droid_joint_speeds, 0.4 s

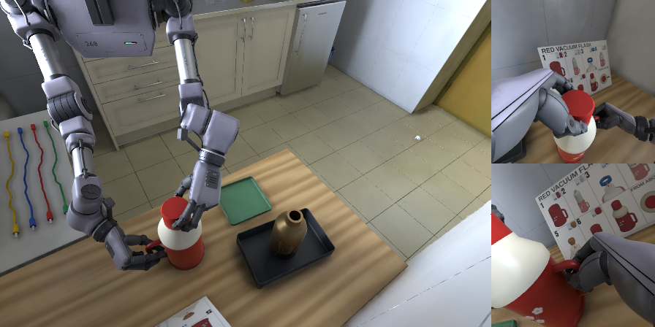R joints 49 -18 34 51 -36 4, 714 116 88, 3 91 -42, 100 -3 0, 0, tips 15 37 123, 21 50 125, 5 48 124, -12 42 58, -28 39 53. L joints 41 4 88 30 -83 26, 683 182 231, 7 -61 -79, -100 -9 -3, 58, tips 16 -10 124, 24 -84 125, 5 -83 124, -12 -43 55, -28 -40 51. Torso joints 380. Base. Camera 1031 241 776, -65 18 -74, 19 98 7

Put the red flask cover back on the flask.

[0.04, 0.01, -0.08, 0.05, 0.02, -0.04, 1.00, 0.001, 0.021, -0.006, -0.003, -0.018, -0.006, 0.000, -0.020, -0.004, 0.000, 0.003, -0.009, 0.000, 0.001, -0.004, 0.07, 0.00, 0.00, 0.00, -0.06, 0.03, 0.55, 0.000, 0.000, 0.000, 0.000, 0.000, 0.000, 0.000, 0.000, 0.000, 0.000, 0.000, 0.000, 0.000, 0.000, 0.000, 0.001, 0.000, 0.000, 0.000]
